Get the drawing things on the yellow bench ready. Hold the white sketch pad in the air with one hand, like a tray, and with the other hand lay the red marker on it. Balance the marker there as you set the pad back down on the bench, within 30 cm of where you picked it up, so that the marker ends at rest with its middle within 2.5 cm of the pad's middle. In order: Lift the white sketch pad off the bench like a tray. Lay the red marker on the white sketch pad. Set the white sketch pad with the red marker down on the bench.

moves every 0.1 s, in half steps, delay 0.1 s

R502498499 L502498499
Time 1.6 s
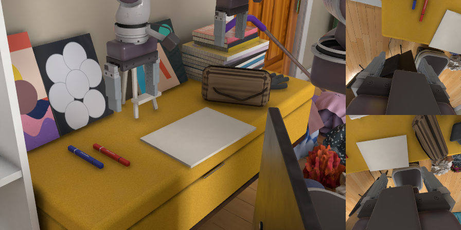C527 R544586539500600500566500575094e593481525 L483589444500600500566500575094e529479440

R505498496502502506500 L505500505
R508498492504506513494 L510502514
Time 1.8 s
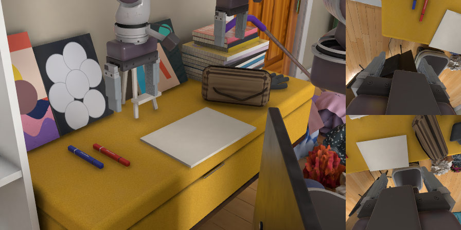C527 R545586538498600501567501574088e594480524 L483589444500600500566500575094e529479441

R514500484506510521500 L515504525501500502500
R516502477506514529497 L519506530
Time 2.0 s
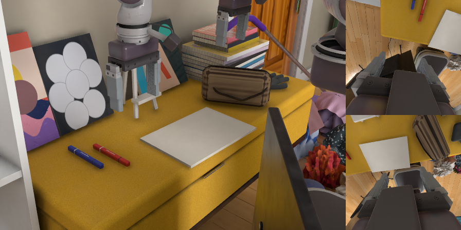C527 R545586537492600502569504572088e596478523 L484590446500600500566500575094e529479442

R518504474505514534500 L525510539
R518506476504516536496 L530514548502502501500
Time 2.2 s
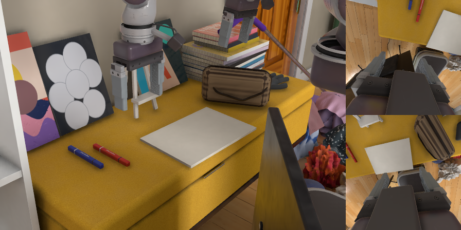C527 R547587534480598505572511569085e601476521 L486591450499600500566500575094e530479444

R518508476501516535500 L535518557
R516510475501514535496 L535518559502502501500
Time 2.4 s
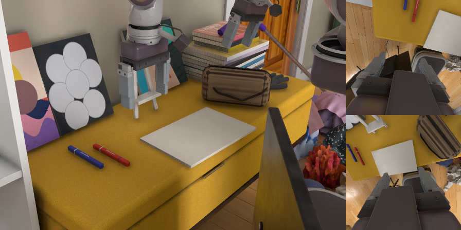C527 R549588532468595508574520564081e604474519 L490593456499600501566500575094e530479447

R516514475500514535500 L536518561
R516516475498514536496 L538518560503502503500
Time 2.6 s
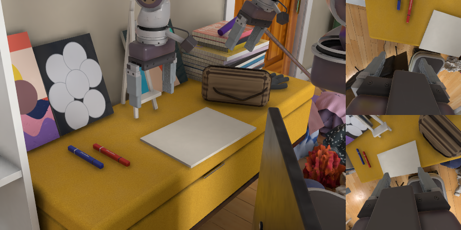C527 R551589530457590510574529560077e606475517 L493595462498600501567500575094e531480451

R515520473494514537500 L538518560
R514524477494512537496 L535516559
